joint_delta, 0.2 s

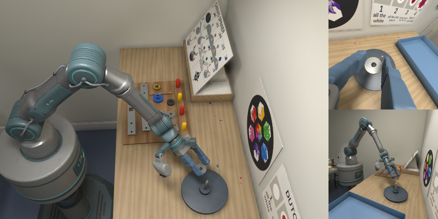R joints 1 39 112 -115 33 -39, 690 -133 143, 61 -50 -61, -59 -80 7, 42. Torso joints 263. Base. Camera 547 -657 1260, 0 60 -80, 100 0 0

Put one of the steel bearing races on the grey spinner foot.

R534516464470482489490 B500500500
